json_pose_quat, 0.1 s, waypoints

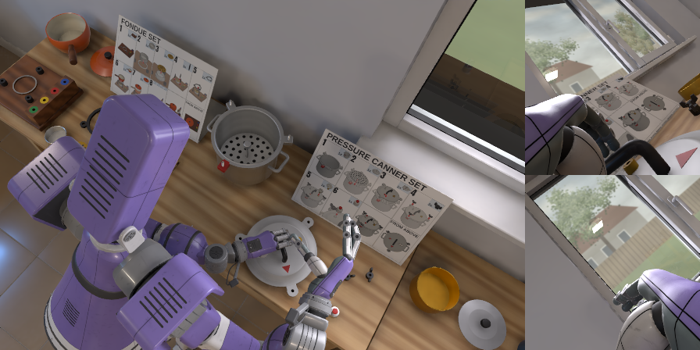R 358 -301 512, 51 86 -7, 84 -47 27, 96, tips 15 -12 123, 21 106 124, 4 106 125, -13 107 122. L 406 -203 63, 67 -25 -70, -61 36 -71, 32, tips 15 -24 124, 21 -70 125, 4 -70 125, -12 -71 122. Base. Camera 43 -383 1335, 35 28 -90, 70 -72 5
{"right": {"position": [0.358, -0.301, 0.512], "rotation": [0.253, -0.580, -0.447, -0.632], "gripper": 0.096, "thumb": [0.015, -0.012, 0.123], "index": [0.021, 0.106, 0.124], "middle": [0.004, 0.106, 0.125], "ring": [-0.013, 0.107, 0.122]}, "left": {"position": [0.406, -0.203, 0.063], "rotation": [0.239, -0.476, 0.790, -0.305], "gripper": 0.032, "thumb": [0.015, -0.024, 0.124], "index": [0.021, -0.070, 0.125], "middle": [0.004, -0.070, 0.125], "ring": [-0.012, -0.071, 0.122]}, "base": [0.000, 0.000, 0.000]}

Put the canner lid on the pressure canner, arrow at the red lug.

{"right": {"position": [0.358, -0.300, 0.513], "rotation": [0.253, -0.581, -0.445, -0.632]}, "left": {"position": [0.405, -0.203, 0.064], "rotation": [0.231, -0.478, 0.791, -0.303], "gripper": 0.024, "thumb": [0.015, -0.028, 0.124], "index": [0.021, -0.065, 0.125], "middle": [0.004, -0.066, 0.125], "ring": [-0.012, -0.066, 0.122]}}
